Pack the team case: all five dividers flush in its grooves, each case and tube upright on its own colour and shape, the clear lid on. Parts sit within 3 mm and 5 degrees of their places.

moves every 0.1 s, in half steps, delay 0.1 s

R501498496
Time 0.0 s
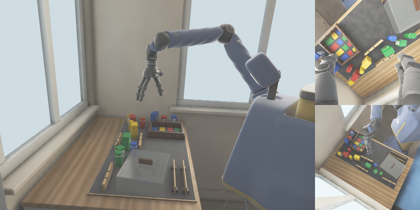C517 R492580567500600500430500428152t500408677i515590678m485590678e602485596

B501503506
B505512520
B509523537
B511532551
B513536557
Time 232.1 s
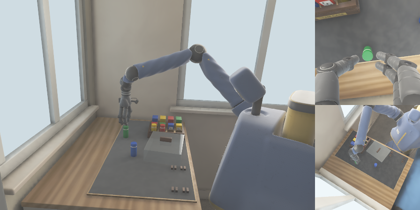C517 R452631587500600501475501403044t500466677i515532678m485532678e563516597

R500528502
R500536498
R501530496
R500518498
R502508498
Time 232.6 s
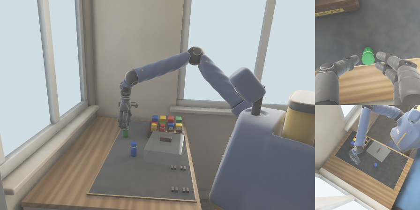C517 R451639587500600501475501403044t500466677i515532678m485532678e561520600

hold
hold
hold
Rt500505500i500496501m500495500
hold
Rt500505500i500495500m500495500
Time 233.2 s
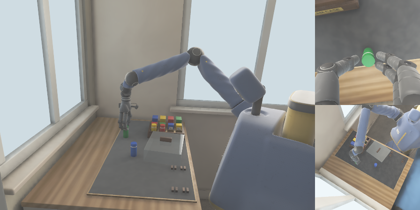C517 R452640588500600501475501403040t500468677i515531678m485531678e561521601

Rt500505500i500494500m500495500
Rt500505500i500494500m500495500
Rt500505500i500495500m500495500
Rt500501500i500494500m500499500
Rt500504499i500497499m500497499
Rt500509496i500493497m500493497
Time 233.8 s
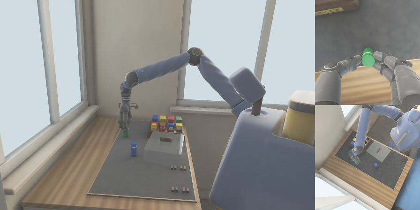C517 R452640588500600501475501403028t500474677i515524679m485525679e561521601

Rt500514495i500491496m500490497
Rt500511496i500493497m500492497
Ri500492498m500492498
Rt500511497
hold
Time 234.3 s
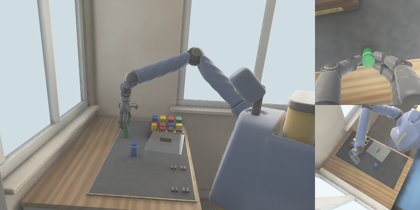C517 R452640588500600501475501403026t500475676i515523678m485524678e561521601

Ri500491497m500491497
R500496498t500511496m500490497
R500490498t500512496
R501482496
R501474496i500490497e502492490
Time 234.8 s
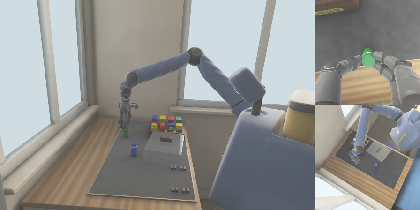C517 R452640588500600501475501403026t500475676i515523678m485524678e561521601

R501476496e502492490
R500486498t500513495m500489496e499498496
Rt500514495i500489497m500488497e496504499
hold
Ri500489496
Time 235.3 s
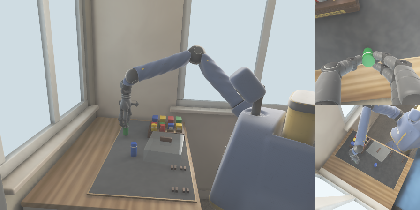C517 R452636588500600501475501403025t500476676i515523678m485524678e562518599

R501488496
R503478496500496500500
R509460497500490500500
R520438500500484500500
R542424502500476500500e547462500
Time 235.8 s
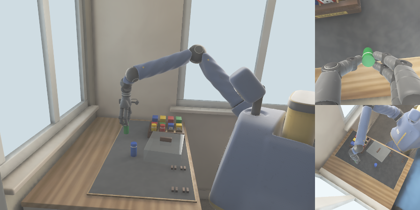C517 R452632588500600500478500402025t500476676i515523678m485524678e564516598

R568424504500468500500e566460518
R586436505500460500500
R598450508498456498500
R604464507498452498500e588468532
R606474507500450498500e589480547
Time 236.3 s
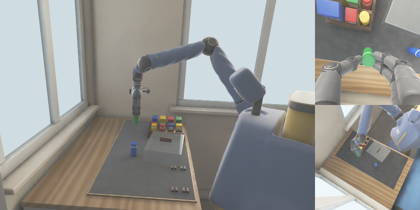C517 R472614590499600500511500401025t500476676i515523678m485524678e585503602

R608484507500450498500e586494554
R610490508498448498500e586500554
R610494508499448496500e585510558
R610498508501452496500e583514558
R606510509501456496500
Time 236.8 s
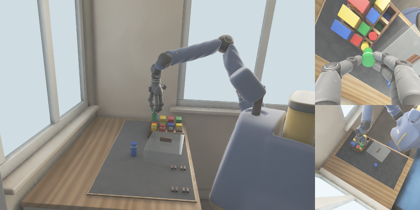C517 R502610593499600500556500417025t500476676i515523678m485524678e612501617

R600524508498460498500e574526554
R584542505498466498500e551544566
R558560504500474498500e525544553
R533558500501482496500
R515540497500488498500
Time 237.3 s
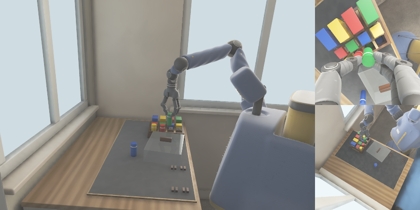C517 R526619595500600500581500441025t500476676i515523678m485524678e629508631

R505520497
R502506498
hold
hold
hold
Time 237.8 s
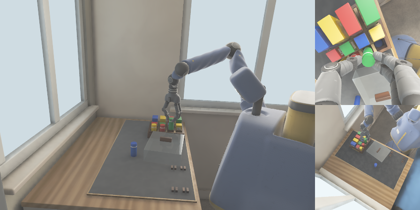C517 R528625595501600500584499445025t500476676i515523678m485524678e629511634

R500502498498500500500
R501508496498500502500
R500512498
R500514498500500502500
R501520496
R501528496
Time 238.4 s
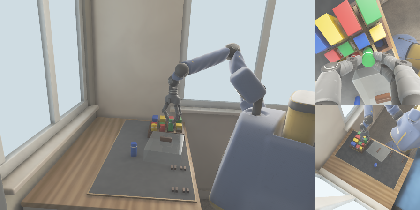C517 R528628596500600498584499445025t500476676i515523678m485524678e629513636

R501534496e488514512
R500534498e488514510
R500526498
R501516496
R501506496
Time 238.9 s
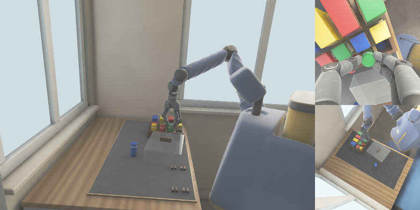C517 R528637595500600498584499445025t500476676i515523678m485524678e626517639

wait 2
Rt500507498i500495499m500494498
Rt500501500i500499500m500499500
Rt500498500i500501500m500501500
Rt500497500i500503500m500503500
Rt500497500i500504500m500504500
Rt500497500i500504500m500504500
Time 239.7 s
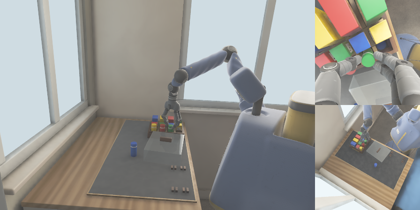C517 R528638595500600498584499445030t500473677i515525678m485526678e625517639

hold
R500494498
R499484496t500499500
R494470491t500496500i500504500m500503500
R484456477
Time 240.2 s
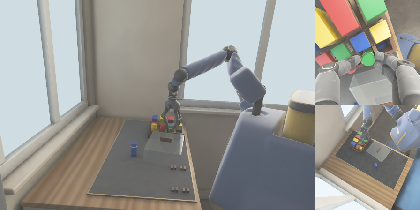C517 R527636595499600498584499445036t500470677i515528678m485530679e626517639

R469450460e475472469
R450458440e450472461
R439474424e429480457
R431488419e418488457
R431494419502500500500
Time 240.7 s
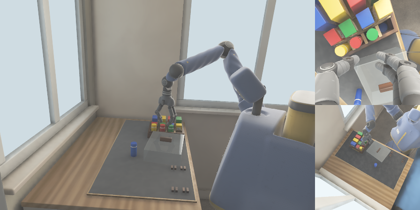C517 R515627580500600499584499446043t500466677i515532678m485532679e615510629

R433496419
R432496417
R432498417500498502500e420502449
R432500417e423500441
R432500417e423504441
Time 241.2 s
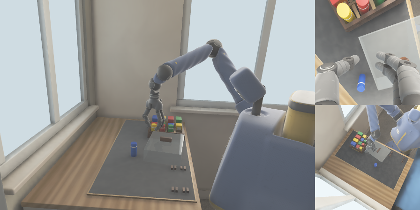C517 R496627558500600500584500446043t500466677i515532678m485532679e591508614

R432502417
R431504419
R435504421502500500500
R442508429e438512438
R452510439e452514453
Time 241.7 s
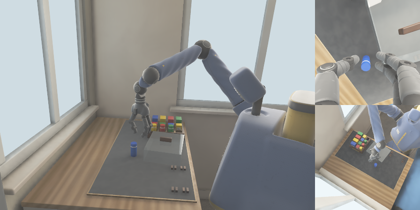C517 R477628536501600501584500446043t500466677i515532678m485532679e570510596

R470512462e466514476
R485510481e481512491
R496504491e492508501
R501500496e497506506
Re499502506
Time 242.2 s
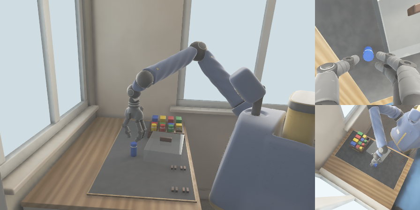C517 R471631529500600501584500446043t500466677i515532678m485532679e562512588

hold
R500502498
R499510496
R499518494
R499530496
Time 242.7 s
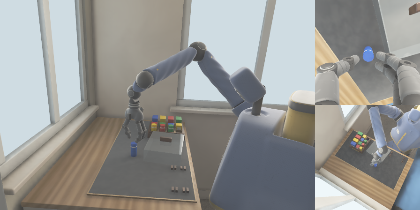C517 R471633528500600501584500446043t500466677i515532678m485532679e561513588

R500536498
R500530498
R501520496
hold
hold
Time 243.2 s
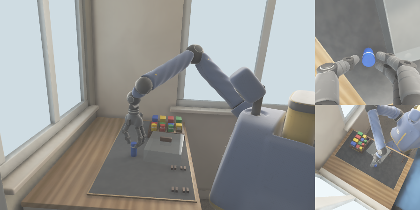C517 R471640528500600501584500446043t500466677i515532678m485532679e558517590

R500498498
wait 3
R500498498
hold
hold
Rt500505500i500495500m500494500
hold
Rt500505500i500495500m500494500
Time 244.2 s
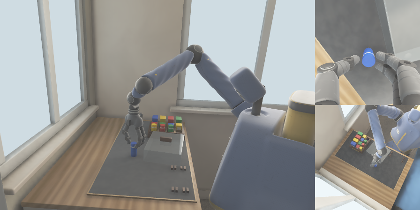C517 R471640528500600501584500446039t500468677i515530678m485530679e558517590

Rt500505500i500495500m500494500
Rt500505500i500495500m500494500
Rt500505500i500495500m500494500
Rt500500499i500495500m500499499
R500500498t500505498i500497499m500495498
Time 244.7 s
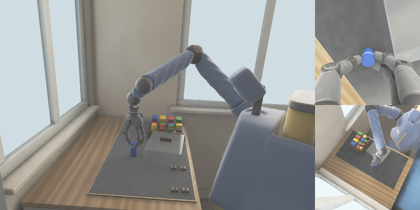C517 R471640528500600501584500446028t500474677i515524679m485524679e558517590

Rt500510497i500494498m500491497
Rt500514496i500492497m500489497
Rt500512496i500493497m500491497
hold
hold
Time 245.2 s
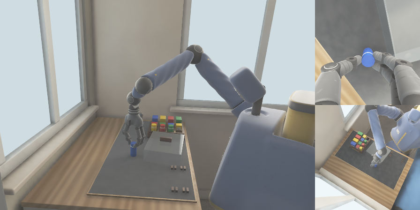C517 R471641528500600501584500446026t500475676i515523678m485523678e557517590

Rt500510497
hold
R500496498
R500492498
R500486498
R501476496
R501474496
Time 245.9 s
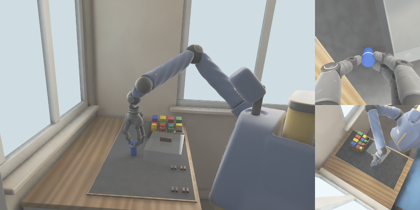C517 R471639528500600501584500446026t500475676i515523678m485523678e558517590

R500484498t500512496i500492498m500490497
R500494498t500513495i500491497m500489496
Rt500515495i500489497m500488496e500498498
Rm500487496
hold
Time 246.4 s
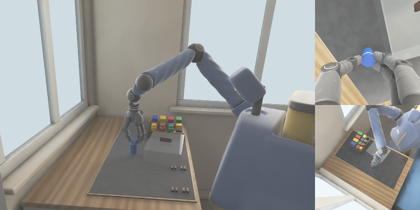C517 R471636528500600501584500446025t500475676i515523678m485523678e559515589

R500494498
R502484498
R506470501
R514450511
R528436523
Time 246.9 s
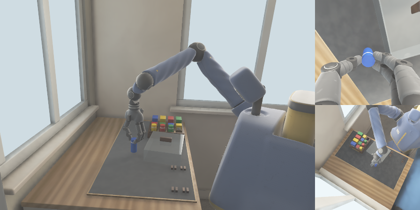C517 R471633529500600501584500446025t500475676i515523678m485523678e561513589

R547438541e564466530
R563446556e575468544
R570458563e578476553
R573468566e577484557
R575478566e577490557
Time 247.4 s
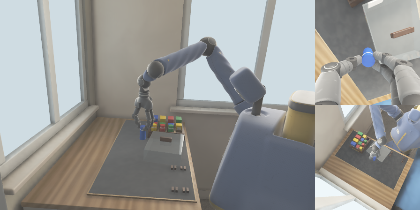C517 R485618541499600500584501446025t500475676i515523678m485523678e580504599

R577484569e579492557
R577490569e580496555
R577492569498500498500e580500553
R577496569e580504551
R577496569e581506547
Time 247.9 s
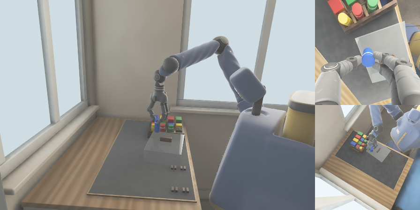C517 R506615561500600500584500446025t500475676i515523678m485523678e603503615

R577498569e582508543
R575498568e582512541
R577498569e583514537
R575500566501500496500e581516535
R568506561e573520534
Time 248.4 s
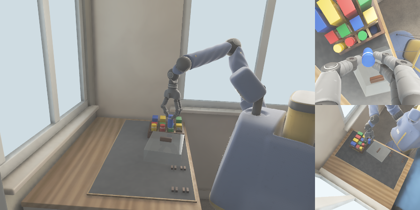C517 R527615581500600499584500446025t500475676i515523678m485523678e628505628

R558518553e559524531
R542536536e535526531
R525544521e511524526
R513540508
R504524501
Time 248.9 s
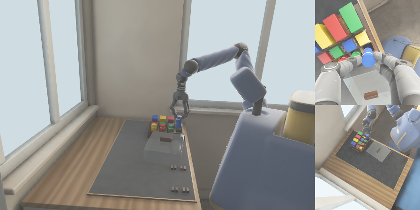C517 R541622594501600499584499446025t500475676i515523678m485523678e642512636

R501510496
hold
R500496498
hold
hold
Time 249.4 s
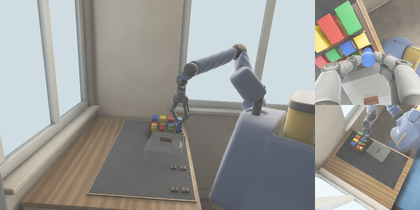C517 R542626595501600499584499446025t500475676i515523678m485523678e641513638

R501502496502500500500
R501508494
R501510496502502502500
R500512498
R500520498500500500500
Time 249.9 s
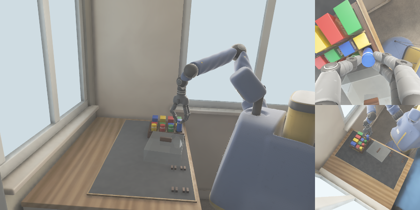C517 R542628595501600500584500446025t500475676i515523678m485523678e640514638

R500530498
R501534496e488514512
R501534496e490512510
R500526498
R500518498
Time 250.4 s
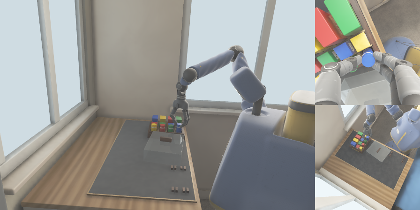C517 R542636595501600500584500446025t500475676i515523678m485523678e637516641

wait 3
Rt500507498i500494498m500494498
Rt500499500i500499500m500499500
Rt500498500i500502500m500502500
Rt500498500i500503500m500503500
R500500498t500497500i500504500m500504500
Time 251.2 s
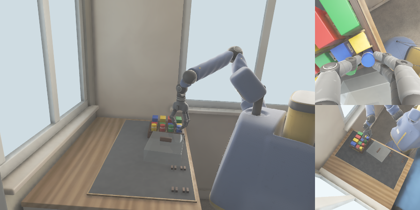C517 R542638595501600500584500446029t500473676i515524678m485524678e636518641

hold
R501496496m500503500
R501486496500504500500i500502500
R499476492500508500500t500503500i500497500m500497500
R491462480500514500500t500503499m500496499
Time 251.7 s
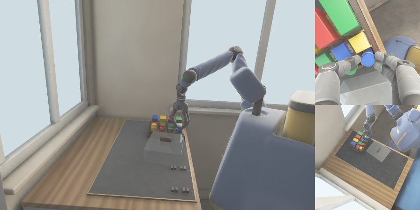C517 R542637594501600500583499444035t500470676i515528678m485528678e636518641

R484454465500524500500t500503500i500497500m500496500
R474458440502536500500t500504499i500497499m500497499e470474472
R465468423500548500500t500509498i500494498m500493498e451474467
R459480411500558500500t500501500i500498500m500498500e436482470
R459490409500562500500t500498501i500501501m500502501e428490473
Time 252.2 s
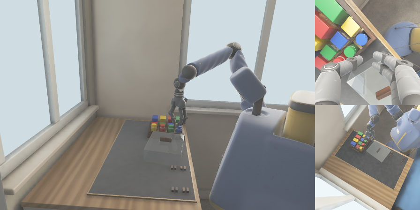C517 R535627580500600501560500420021t500478675i515522677m485522677e630511634

R459496409498564502500m500504501e426496472
R458498407498564502500e426498472
R458498407498562502500m500501500e422500468
R459498409500556502500e425500466
R464498418500544502500e435502468
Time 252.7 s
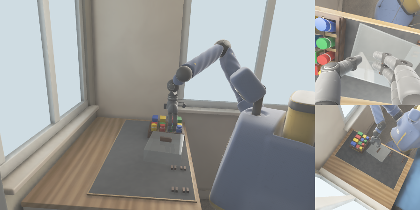C517 R524627555500600501504501400027t500474676i515524678m485525678e608508624

R472500432498532500500e446504472
R480498454498520500500
R487496471498510502500
R495498485
hold
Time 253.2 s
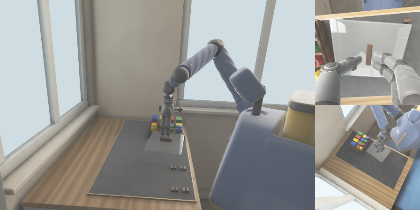C517 R517627541500600500482500402027t500474676i515524678m485525678e595507616

hold
hold
R503508496
R503518494
R503530494
